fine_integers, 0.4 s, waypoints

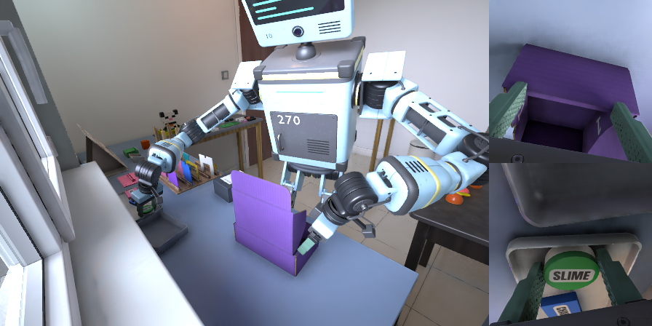R 529 -499 21, 2 -37 -93, 100 1 1, 54. L 449 155 86, -7 -44 -89, 99 -15 0, 90. Base. Camera 944 280 552, -76 -51 -41, -53 85 -7
52860,-49918,2141,19940,20155,-3717,5435,44941,15507,8557,21196,18241,-5070,9022,0,0,0

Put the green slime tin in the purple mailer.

53009,-49945,2048,19943,20155,-3718,4946,44843,15639,7032,21317,18344,-4942,9023,3,7,3
